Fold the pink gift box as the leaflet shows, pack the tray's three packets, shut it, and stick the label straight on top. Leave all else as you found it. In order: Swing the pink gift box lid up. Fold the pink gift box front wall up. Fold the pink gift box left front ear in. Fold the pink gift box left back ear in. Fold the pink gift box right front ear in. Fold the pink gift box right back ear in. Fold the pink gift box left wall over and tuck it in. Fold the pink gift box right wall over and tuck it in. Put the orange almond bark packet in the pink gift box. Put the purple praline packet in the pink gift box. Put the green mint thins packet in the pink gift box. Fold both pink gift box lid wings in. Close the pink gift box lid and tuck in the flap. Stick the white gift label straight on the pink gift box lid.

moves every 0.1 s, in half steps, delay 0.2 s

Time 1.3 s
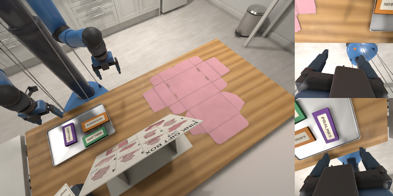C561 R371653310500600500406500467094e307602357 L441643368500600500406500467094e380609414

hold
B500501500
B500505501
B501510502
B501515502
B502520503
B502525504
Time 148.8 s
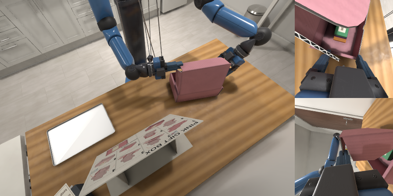C561 R534622362600496508506596472003e439607426 L585654374446583488475498597080e566592441

R503478487563510510500
R503480485563504510500
R503484485556502511500 L497524500
R502494490535502507500 L497514500
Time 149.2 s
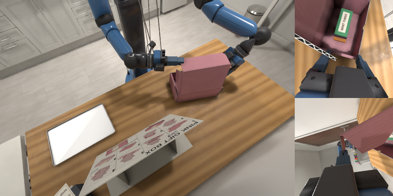C561 R534616361600503495498599515002e436607433 L585654374447584488475498597080e566592441

L497504500
R502510496507502502500 L498500491495504497500
R500510497 L502498483496508498500
R500510500 L504498476497508500500
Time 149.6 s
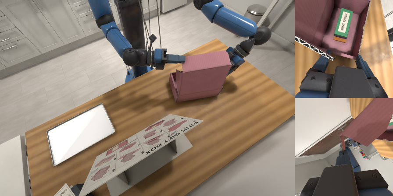C561 R534612360600508496494592539002e436607431 L585653374447584487475499597080e565593442

R500510500504500502500 L505500475499508498500
L506504476499508498500
L503510482497506500500
L502516490
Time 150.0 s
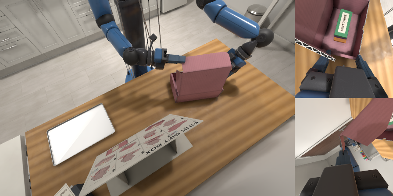C561 R534612359599509494494592539002e436607432 L585653371446584490480499598080e567590437

L502524496
L500526497
hold
hold
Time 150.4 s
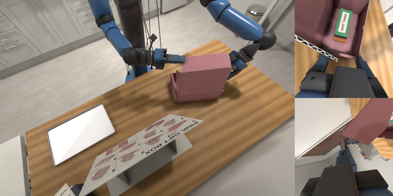C561 R534612360599508494495592540002e436607432 L586654369446584492484499599080e570586433

hold
R503504485511498504500
R503500469519500505500
R503500463522502505500
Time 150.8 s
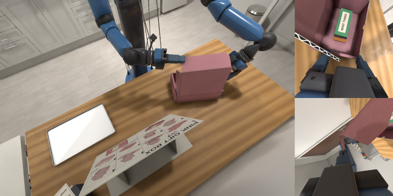C561 R534612360599508494495592540002e436607432 L586654368445583493484498599081e570585433

R503500463522504505500
R502502462524506504500
R502502462522508505500 L500522497
R502506475515506506500 L500514497
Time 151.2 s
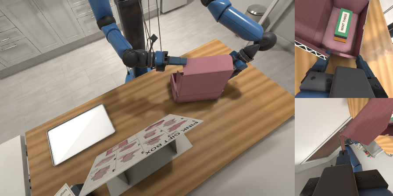C561 R535610354599510495494585552002e439607427 L586654368445583493484498599081e570585433

L503504497
L503494497
L503486497495500497488
R497512500 L504490492496508498500
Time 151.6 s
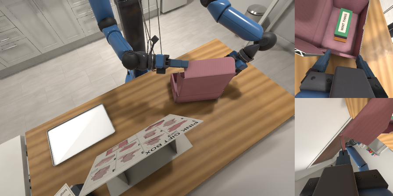C561 R535609349599511494495580559002e441607423 L586654368446584493484498599080e570586433

L502500490499514498500
L501502492500510500500
hold
hold
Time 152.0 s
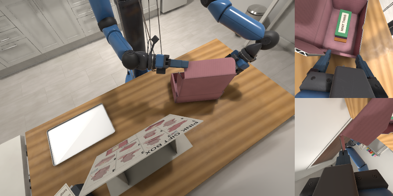C561 R535609349599511494495580559002e441607424 L587652367446584493489501599070e570585432

L502500499
hold
hold
hold
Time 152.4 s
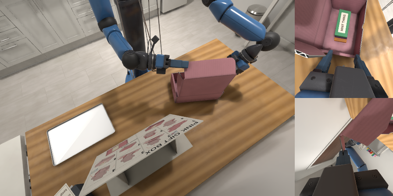C561 R535609349599511493495581559002e441607424 L587652367446584494491501600068e571584431

hold
hold
L496500498
hold
L499500498
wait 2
